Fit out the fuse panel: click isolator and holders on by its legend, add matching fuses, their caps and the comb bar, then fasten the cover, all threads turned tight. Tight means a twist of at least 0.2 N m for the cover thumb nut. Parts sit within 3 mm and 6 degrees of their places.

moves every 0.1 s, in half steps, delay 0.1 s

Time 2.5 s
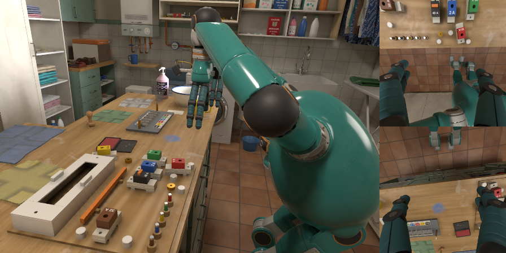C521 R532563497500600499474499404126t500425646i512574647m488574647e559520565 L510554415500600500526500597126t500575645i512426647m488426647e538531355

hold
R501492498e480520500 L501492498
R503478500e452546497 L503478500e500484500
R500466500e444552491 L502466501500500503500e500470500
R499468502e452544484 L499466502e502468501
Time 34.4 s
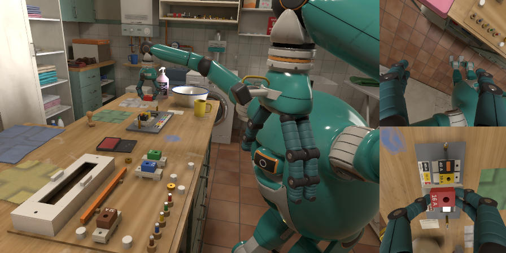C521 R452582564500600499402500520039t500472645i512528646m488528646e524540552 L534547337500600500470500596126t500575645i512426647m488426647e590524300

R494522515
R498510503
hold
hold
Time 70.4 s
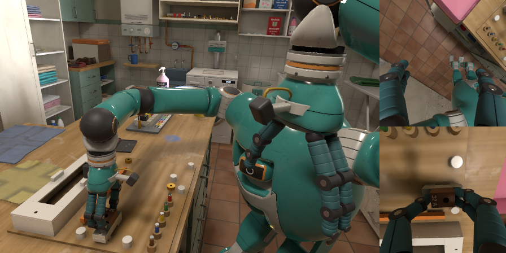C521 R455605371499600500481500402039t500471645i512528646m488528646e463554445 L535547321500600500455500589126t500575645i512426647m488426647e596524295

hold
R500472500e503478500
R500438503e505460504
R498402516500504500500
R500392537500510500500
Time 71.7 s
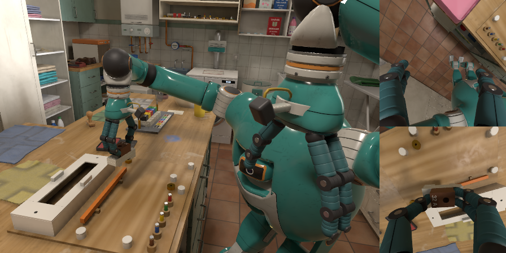C521 R455579416499600499453499412039t500472645i512528646m488528646e462540484 L535547321500600500455499589126t500575645i512426647m488426647e596524295

R501500630501530498500
R502500628501530498500
R501500627501530498500
R501500627501532498500
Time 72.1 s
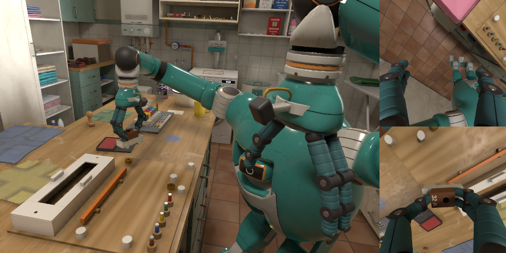C521 R456580444500600499435499424039t500472645i512528646m488528646e471540511 L535547321500600500455499589126t500575645i512426647m488426647e596524295

R500498629502532501500
R500498629502532501500
R502500628501532498500
R502500628501532498500e597494561
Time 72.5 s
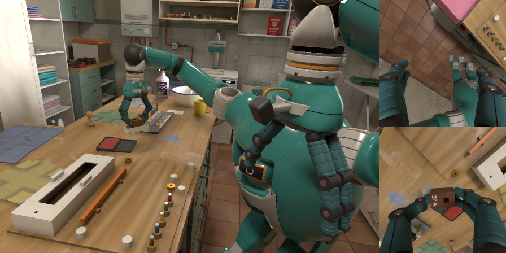C521 R456580471499600500419499441039t500472645i512528646m488528646e490537532 L535547321500600500455499589126t500575645i512426647m488426647e596524295

R501498627500532500500e595496550
R501498627500532500500
R502500628503532500500
R501500627503530500500
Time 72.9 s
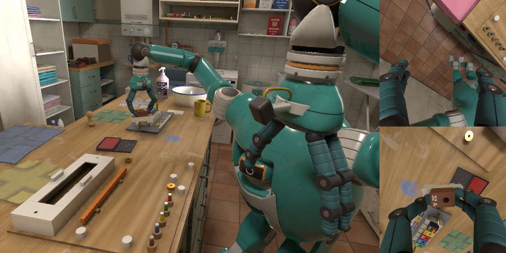C521 R456579499500600499407500462039t500472645i512528646m488528646e511535543 L535547321500600500455499589126t500575645i512426647m488426647e596524295

R501500627503530500500e561498515
R502500628500530500500e551502512
R502500628500528500500e541500508
R501498627502528501500e529498504
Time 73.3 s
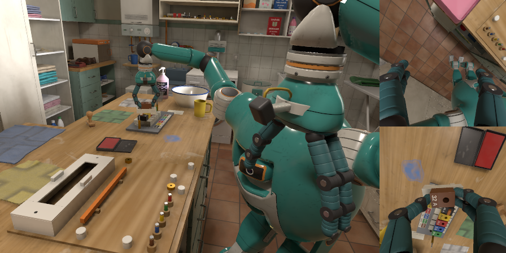C521 R456580527500600499401500484039t500472645i512528646m488528646e525535547 L535547321500600500455499589126t500575645i512426647m488426647e596524295

R501500627503526500500e516500502
R501500627503524500500
R501500627502522501500
R501500627502522501500
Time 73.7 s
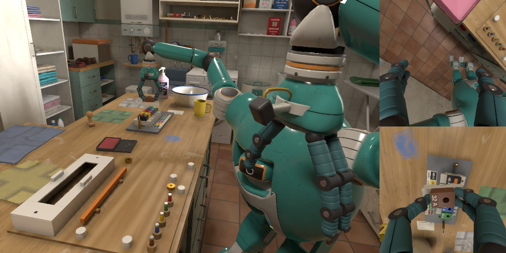C521 R456580554500600499400500503039t500472645i512528646m488528646e529535548 L535547321500600500455500589126t500575645i512426647m488426647e596524295

R499500626502520501500
R500502622503518500500
R498510608503512500500
R498518588502508501500
